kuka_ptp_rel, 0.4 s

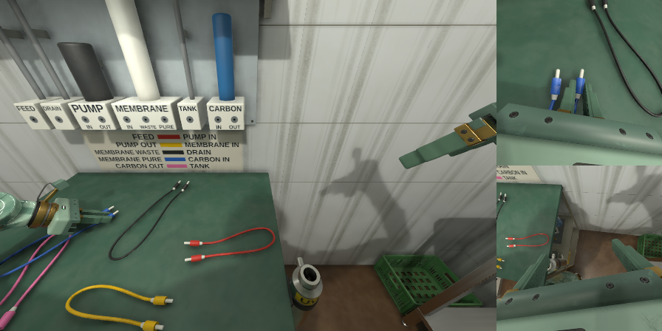R joints 111 74 -53 124 144 -122 76, 426 -307 322, 52 20 -83, 34 -94 -1, 110. L joints 61 77 -62 77 145 -60 -53, 551 467 16, 50 -53 -69, -73 -69 0, 14. Torso joints 260. Base. Head 0 33. Camera 188 0 454, 84 0 -55, 0 -100 0

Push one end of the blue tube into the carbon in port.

R: PTP_REL {A1 0.02, A2 0.08, A3 0.03, A4 0.05, A5 0.06, A6 0.01, A7 -0.01}
L: PTP_REL {A1 0.84, A2 1.28, A3 0.54, A4 1.12, A5 0.09, A6 -1.33, A7 1.64}
L: GRIP(0.0)
